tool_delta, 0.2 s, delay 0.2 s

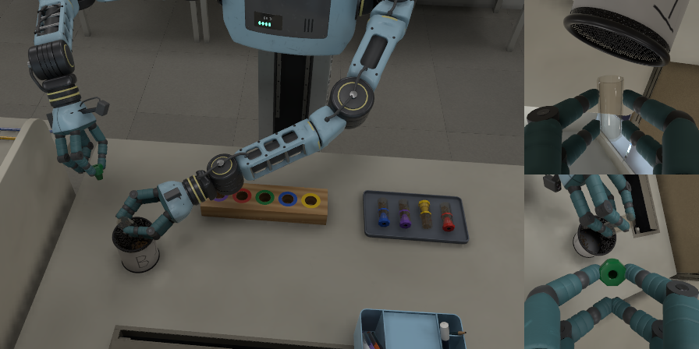R -351 819 732, 23 82 -52, -31 -44 -84, 18, tips 19 -16 130, 19 18 131, -19 5 126, -19 -5 126. L -269 897 646, -88 22 -41, 46 33 -82, 17, tips 19 15 130, 19 -18 132, -19 -17 132, -19 16 131. Base. Camera 1052, 0 75 66, 100 0 0

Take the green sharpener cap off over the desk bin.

R507503506500500500485t500533480i500451459m500467470r500534470 L500500500500501429485t500465477i500551457m500550457r500452459 B500500500
